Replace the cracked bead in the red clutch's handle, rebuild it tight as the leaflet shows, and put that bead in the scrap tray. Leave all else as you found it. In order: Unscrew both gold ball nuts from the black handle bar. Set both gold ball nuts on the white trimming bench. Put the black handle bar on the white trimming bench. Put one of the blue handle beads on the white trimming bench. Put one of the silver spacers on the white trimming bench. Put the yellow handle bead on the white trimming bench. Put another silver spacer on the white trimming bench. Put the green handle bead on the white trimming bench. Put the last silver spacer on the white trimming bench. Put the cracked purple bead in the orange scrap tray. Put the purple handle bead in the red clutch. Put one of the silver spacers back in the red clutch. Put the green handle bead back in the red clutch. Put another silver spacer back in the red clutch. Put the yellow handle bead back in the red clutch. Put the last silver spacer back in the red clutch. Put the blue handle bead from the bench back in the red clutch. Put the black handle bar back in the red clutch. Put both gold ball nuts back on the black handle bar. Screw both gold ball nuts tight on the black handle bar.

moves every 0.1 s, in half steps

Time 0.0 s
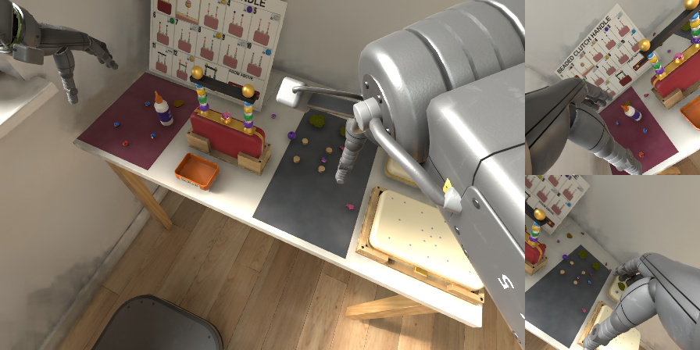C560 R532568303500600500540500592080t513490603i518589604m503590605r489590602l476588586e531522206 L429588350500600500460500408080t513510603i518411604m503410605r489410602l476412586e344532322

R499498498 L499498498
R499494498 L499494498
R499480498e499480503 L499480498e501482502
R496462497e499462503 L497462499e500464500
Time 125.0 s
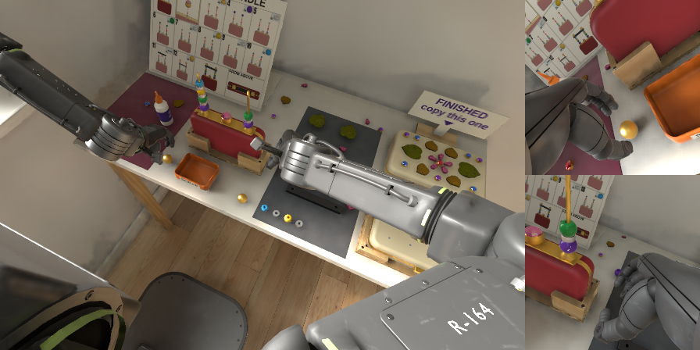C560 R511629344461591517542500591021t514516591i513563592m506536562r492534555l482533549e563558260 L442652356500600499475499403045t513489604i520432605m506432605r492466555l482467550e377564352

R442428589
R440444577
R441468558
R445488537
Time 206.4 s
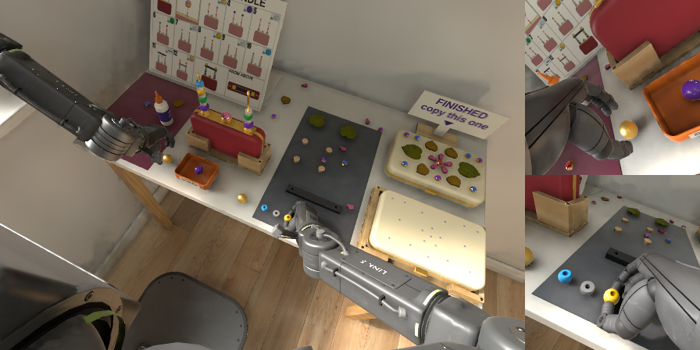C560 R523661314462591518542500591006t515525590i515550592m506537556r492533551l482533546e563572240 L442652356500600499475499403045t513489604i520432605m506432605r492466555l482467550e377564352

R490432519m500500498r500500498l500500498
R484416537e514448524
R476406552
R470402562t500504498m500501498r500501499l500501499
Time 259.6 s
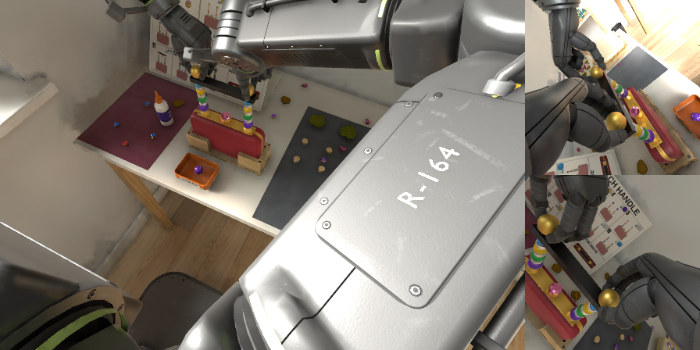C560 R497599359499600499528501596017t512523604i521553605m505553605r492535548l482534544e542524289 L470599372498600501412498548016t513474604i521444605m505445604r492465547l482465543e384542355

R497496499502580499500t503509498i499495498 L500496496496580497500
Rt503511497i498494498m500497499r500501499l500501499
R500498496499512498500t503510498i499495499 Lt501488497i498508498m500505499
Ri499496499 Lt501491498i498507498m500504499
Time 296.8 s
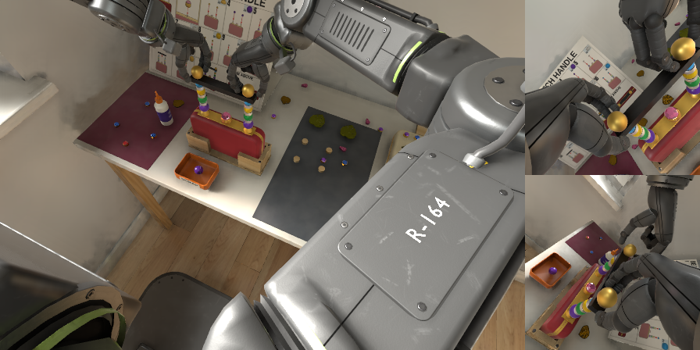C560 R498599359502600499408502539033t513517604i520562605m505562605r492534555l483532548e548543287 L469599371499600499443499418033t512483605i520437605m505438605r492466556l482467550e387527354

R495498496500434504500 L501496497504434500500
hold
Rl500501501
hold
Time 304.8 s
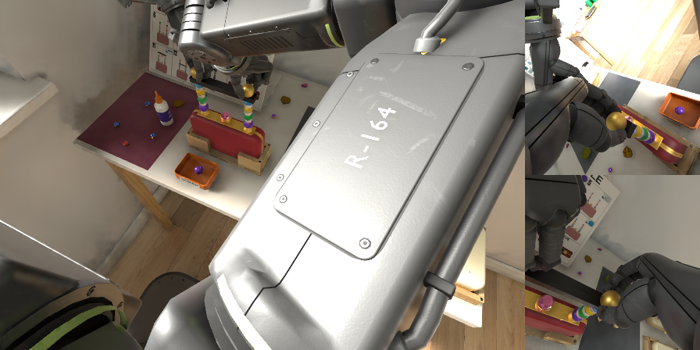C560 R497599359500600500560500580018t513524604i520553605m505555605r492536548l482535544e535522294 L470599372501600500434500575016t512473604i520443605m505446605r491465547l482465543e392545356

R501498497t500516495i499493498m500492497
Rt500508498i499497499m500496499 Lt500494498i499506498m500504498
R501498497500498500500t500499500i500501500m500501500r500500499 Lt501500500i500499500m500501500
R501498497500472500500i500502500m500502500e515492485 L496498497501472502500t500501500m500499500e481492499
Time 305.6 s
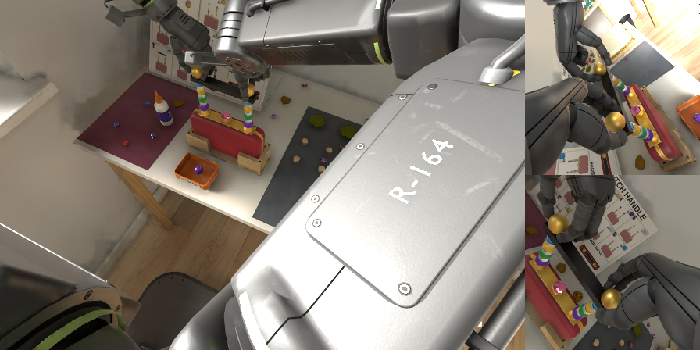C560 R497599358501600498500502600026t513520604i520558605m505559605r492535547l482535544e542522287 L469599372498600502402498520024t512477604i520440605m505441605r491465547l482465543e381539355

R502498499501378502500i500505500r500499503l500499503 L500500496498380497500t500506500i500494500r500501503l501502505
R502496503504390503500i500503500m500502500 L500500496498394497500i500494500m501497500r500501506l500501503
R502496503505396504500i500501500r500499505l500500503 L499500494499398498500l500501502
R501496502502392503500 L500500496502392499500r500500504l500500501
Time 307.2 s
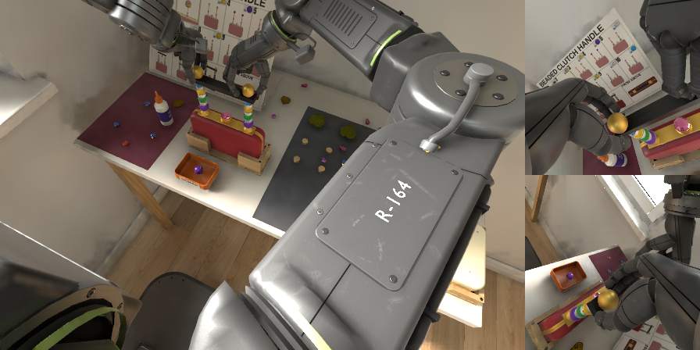C560 R497599359500600500400500501032t513517604i520562605m505562605r492534555l482533550e543546292 L470599371499600500478500402032t513483605i520438605m506438605r491466555l482467550e395524353

Rt500505500i500495500m500496500 Lt500494500i500504500m500505500
R499500498502502499500 L499500498500502500500i500504500
Rt500504500i500495500m500496500 Lt500495500i500504500m500505500
R499498498500504500500t500504500i500496500m500496500 L499500498500504500500i500504500m500504500
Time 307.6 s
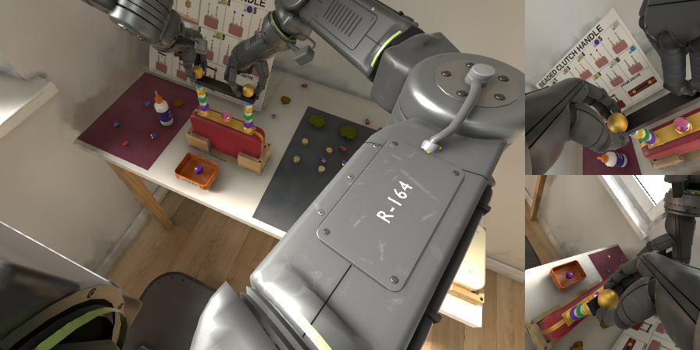C560 R497599359500600500400500502022t513521604i520556605m505557605r492534555l482532550e543546292 L470599371499600500477500403021t513477605i520443605m506444605r491466555l482467550e395524353

Rt500504500m500496500 Lt500499499i499500500m499500500
R499498498500504500500t500503499i500499500m501500500 Lt500492498i499502499m500502499r500500499l500500499
Rt501508498i499497499m500499499r500500498l500500498 L499498498500502500500t501486496i499505499m500505498r500500497l501500498
R499500498500508500500t501511496i499495498m500497498 L499498498500508500500t502482494i499508498m500507497
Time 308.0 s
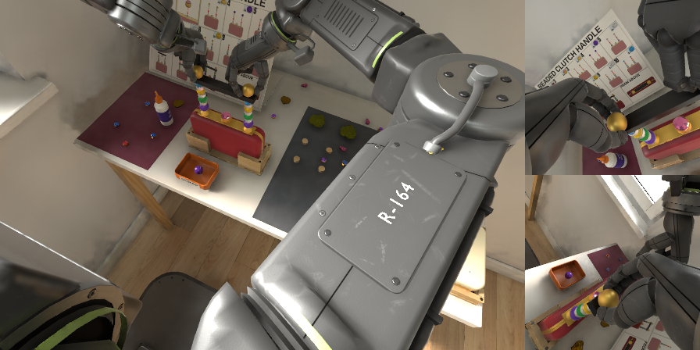C560 R497599359500600500400500504019t512523604i520555605m505555604r492534554l482532549e544546291 L470599371499600500476500403018t513475604i520444605m505446605r491466554l482467549e394524353

R499500498500546500500t501511497r500500497l501500498 L499498498500546500500t502484495l501500498
R499498498499590498500t501511497i499493498m500496499l501500498e543464453 L499498498499590498500t502484495i499509498m500507498r500500498l501500498e436504496
R498498497502618499500i499494499r500500498 L499498498499620498500t501490497i500507498m500504499r500500498
R497498495503626501500t502513497i499493499r500500498l500500498e523410460 L498498497499626498500t501489497m500505499r500500498l500500498
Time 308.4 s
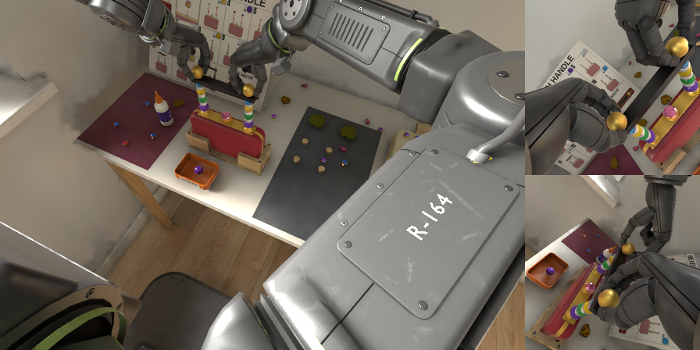C560 R498599359502600499415502552017t512523604i520553605m505554604r492534552l483533547e549541285 L470599371498600499431498427017t513474604i520443605m505446605r492466551l483467547e386525353

R498498497504618503500t503516496m500496499r500500498l500500498 L498500497499620498500t501487496i499508498m500506498r500500498l500500498
R498498497502608503500t503518495i498493498m500496499r500500498 L500498500501608497500t501485495i498509497m500507497r500500498
R498498497500598504500t503518494r500500498l500500498e472432507 L502498499500600496500i499512497r500499498l500499498
R496498497499602503500r500501498l500501498e483482511 L502498499501602497500m500505498r500499498
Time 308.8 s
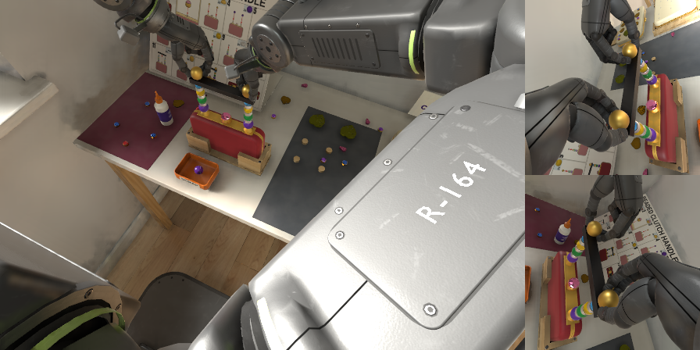C560 R497599359501600499456501590017t512523604i520553605m505553604r492533549l482533545e547523283 L469599372498600501403499476015t515474604i518442605m505449603r492466549l482467545e380527352

R497498499500616500500 L503498496499614498500t499485495i500513496m500502499
R499498503503630498500 L502498495497630499500t500485495i500511497m500502500r500499499l500499499
R500498504503640498500e436500563 L501498490496642500500
R498496505503626498500t504518495i500495499m500497499r499501499l500501499e424492565 L499498489495628498500t502495498r500499499
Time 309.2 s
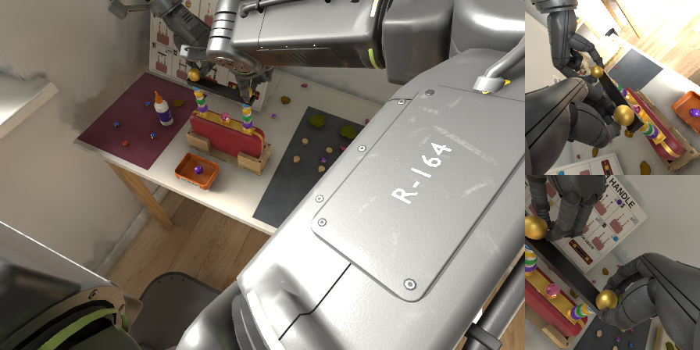C560 R498599358499600499536502593015t509523604i519551604m505550603r492534548l482534544e543524288 L470599373499600502416498554001t512462601i518445605m505453603r492465548l482465543e384541355

R496496505503586498500t506519495 L496498489495586498500t502500500i501506499m500500501r500499499
Rt508519495i500496499 Lt502502501i501505499m500498501
Rt509516496i499497499m500501500r500501499l500501500 Lt502504502i501503500m500497501
Rt509512497i499498499m500503501 Lt503504502i501502500m500497501r500500501l500500501
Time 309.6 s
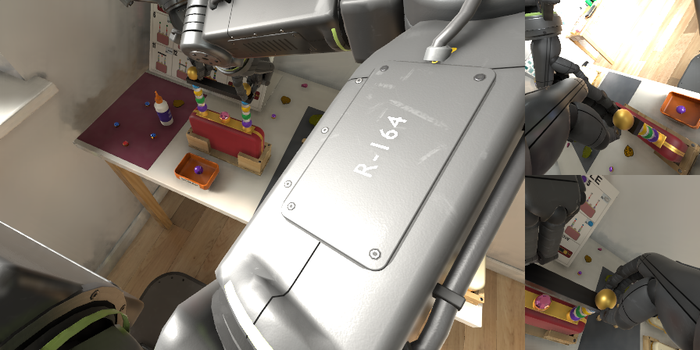C560 R497599358499600500559500581014t509523604i520552605m505549603r491536547l482535543e536522293 L471599372501600501433500575006t508467602i519445605m505451604r492464547l482465543e392545356

Rt509509499i499499500 Lt504503502m500497501r500501502
Rt508508499m500503502r500500501 Lt505503501i501502500r500501503l500501502
Rt504505500i500499500m500501501 Lt506501501r500500501l501501502
R497502502499500498500t500501500m500499500r500500499 Lt506505501i500499500m500496501r500501502l501501503
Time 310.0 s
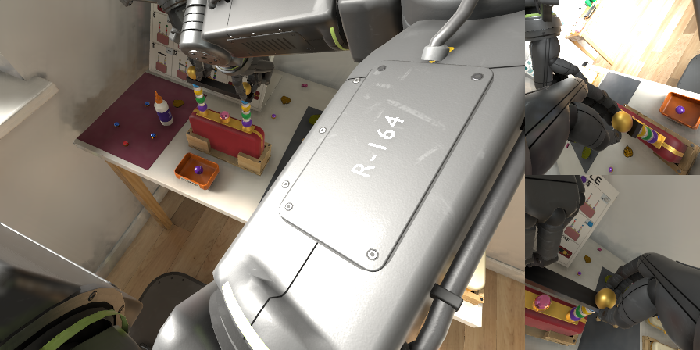C560 R497598359499600500559500581016t510523604i520553605m505550603r491536547l482535543e535522294 L470599372501600501434500575010t507470603i520446606m505449605r492465549l482466545e392545356

R498502501499482498500t499500500i500500499m500501500r500500499 L494502497498480501500t506510502i500495500m500492501r500502503l500501503
R498502501497436499500t500500499i500502500m500502500e537504472 L494502497499436503500t506512501i500493499m500490500r500502504e450484493
R497500499497394499500t501499499i500503500m500503500 L495500496501394502500t503510500i500493500m500493500
R500500496500372500500t501498499i500503500m500504500e561504446 L496500493500370500500t501505500m500495500l500500501e424442483
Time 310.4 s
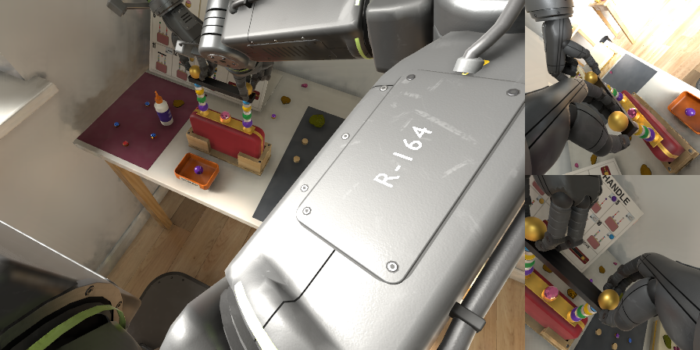C560 R497599359500600498523502597021t508521604i520555605m505553603r492536547l482535543e540523290 L470599373499600502410498543031t513483604i520439605m505439605r492467553l482467548e385542356

R502500495501368502500t502494500i500506500m500508501r500500501l500499502 L500500491499368498500i500495500r500500502l500500501
R503498496501378502500t503495500i500506500m500509501r500499503 L500500491498378496500m500499500l500500501
R501496502504392503500t503497500m500508501r500498506l500498505e532536480 L498500492498392497500i500498500m500501500l501500501e501426486
R502496503504408503500t502500500i500502500m500503501l500499503e538576486 L499498494498408497500m500501500r500499501l501500501e505466493
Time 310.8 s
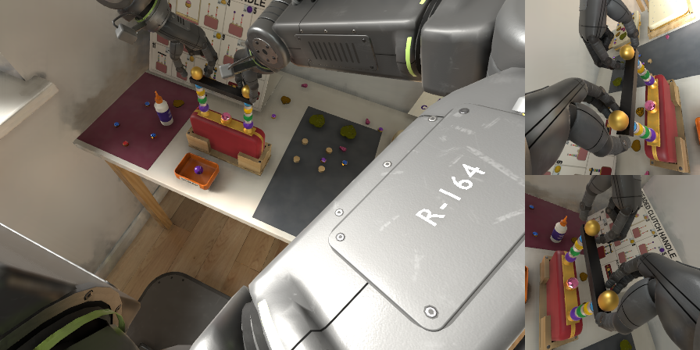C560 R497599359501600499454502589034t512516604i520562605m505563604r492534551l482533546e547524283 L469599372499600500403499474034t513484605i520436605m505438605r492467555l482467549e379528353

R501496502502438503500t501501501l500500503 L500498496499438498500
Rr500500502l500500501 L502496499501466497500i500502500l500500501
R498498497501488502500i501499500r500500502l500500501 L501496497502488499500
Rl500500501
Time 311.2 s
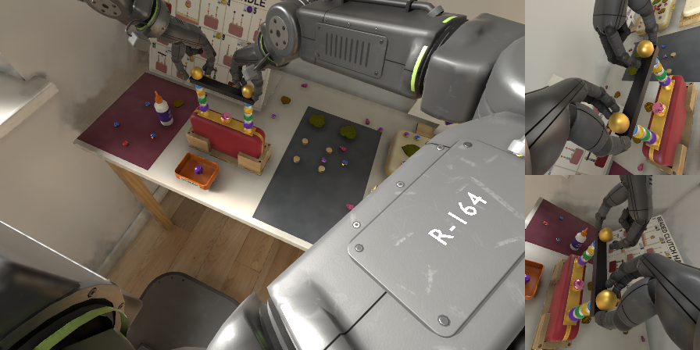C560 R497599359500600500437500578033t512517605i520562605m505562605r492534554l481533548e551533282 L470599372500600500411500454033t513484605i520437605m505438605r492466556l482467550e379527352

Ri500499500r500500502
Rl501500501
Rt501504500i500497500m500497500l501499501 Lt500496500i500502500m500503500
R501500497500502500500t501506500i500495500m500495500 L501500497500502500500t500495500i500504500m500505500
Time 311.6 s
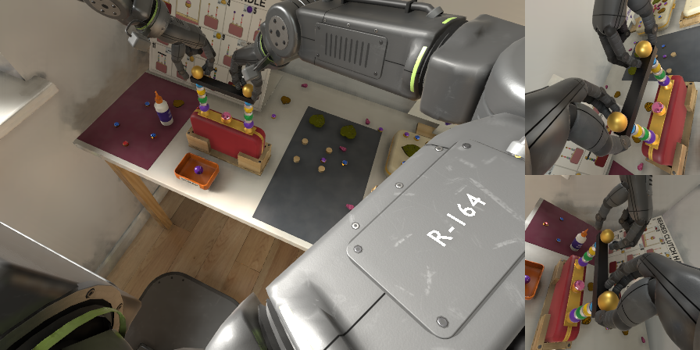C560 R497599359500600500437500578029t512519605i520560605m505561605r492534556l482533550e551533282 L470599372500600500411500455030t513482605i520439605m505440605r492466556l482467550e379527352

Lt500495500i500504500
R501498497500504500500t500505500i500495500m500495500 L499500498500502500500t500495500i500504500m500505500
Rt500501499i500498500m500498500 L499500498500502500500t500495500i500504500m500504500
R499498498500504500500t500506498r500500499 L499500498500504500500i500504500
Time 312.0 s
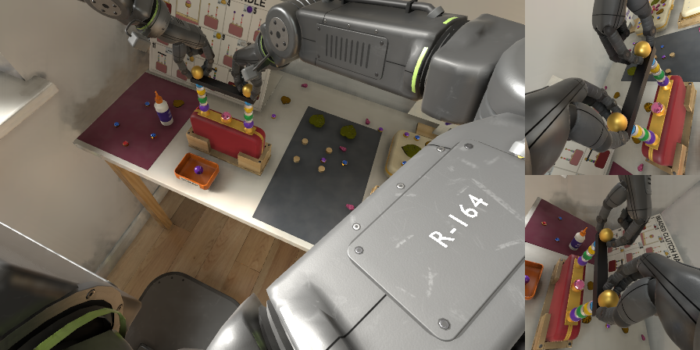C560 R498599359500600500438500579021t513522605i520555605m505556605r492534556l482533550e551533281 L470599372500600500410500456020t513476605i520443605m505445605r492466556l482467550e379527352

Rt501512497i499497499m500497499r500500498l500500498 Lt500498499i499501500m500501500
Rt501518495i499493498m500494498r500500497 Lt500491497i499503499m500503498r500500498l500500498
R499498498502510499500t501517495m500494497l501500498 L498500497500510500500t501484495i499506498m500506497
R498500497499540498500t501517494i499492497m500493497r500500498l501501498e491480505 L498500497500540500500t502484495i499507498m500507497r500500497l501500498
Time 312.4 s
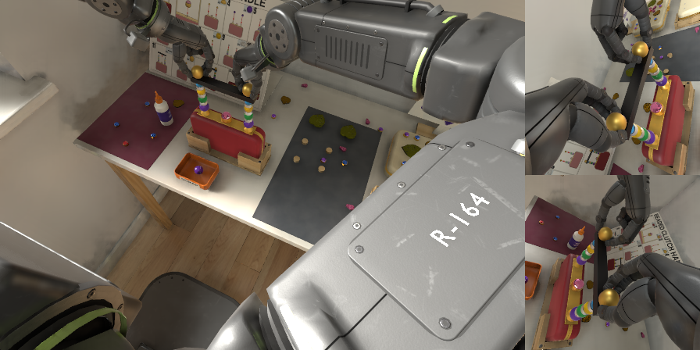C560 R498599359500600500442500581017t513525604i520554605m505555604r492534553l482533548e551532281 L470599372500600500408500460017t513474604i520443605m505445605r492466554l482467548e379528352

R496500497499574498500i499492498r500500498e494492506 L498498497500574500500i499509498m500508497l501500498e490546508
R496498497500600500500r500500498l500500498 L499498498500600500500t501485495r500500498
R496498500502620499500t503517495r500500498l500500498 L498498501500618500500r500500498l500500498
R498498501502632499500 L500500500499632498500t499485495r500500498l500500498
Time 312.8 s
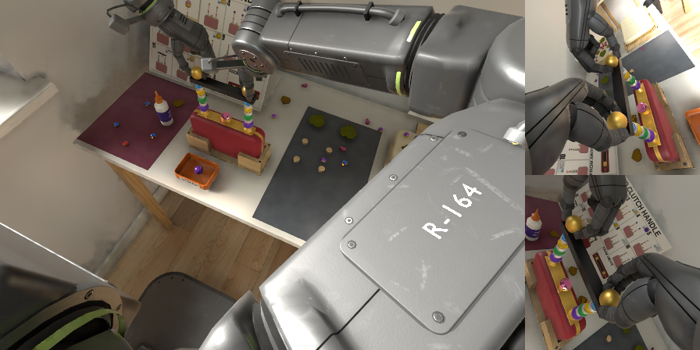C560 R497599358500600498497502600016t512525604i520554605m505555604r492534551l482533545e549531283 L470599372498600501401498517016t515474604i520443605m505446605r492466551l483467546e379537354

R498498501502640499500r500500498l500500498e433482565 L499500498498640497500
R498498501503626498500e414460568 L498498497498626497500t498486495r500500498l500500498
R497496499503582496500 L498498497498584497500
R497496499503540496500t504516495i498494498m499494498r500501499l500501499
